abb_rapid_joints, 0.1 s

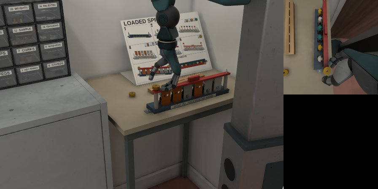R joints -49 69 125 -15 167, 271 232 122, 28 53 -80, -37 -71 -60, 38, tips 15 20 125, 24 73 125, 6 73 125. Torso joints 942. Base. Camera -722 517 551, 89 -20 -42, -23 -97 -2
MoveAbsJ [-48.9,69.4,125.4,-14.9,166.7], vmax, fine, tool0;
g_MoveTo 38.4;
Set_thumb [14.9,19.6,124.6];
Set_index [23.9,73.0,125.2];
Set_middle [6.3,73.0,125.1];
Set_torso [941.8];
Set_base [0.0,0.0,0.0];

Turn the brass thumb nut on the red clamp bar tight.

MoveAbsJ [-45.2,69.4,125.1,-14.6,141.0], vmax, fine, tool0;
g_MoveTo 38.5;
Set_thumb [15.0,18.9,124.7];
Set_index [24.0,73.4,125.1];
Set_middle [6.3,72.6,125.1];
Set_base [-0.1,0.0,0.0];
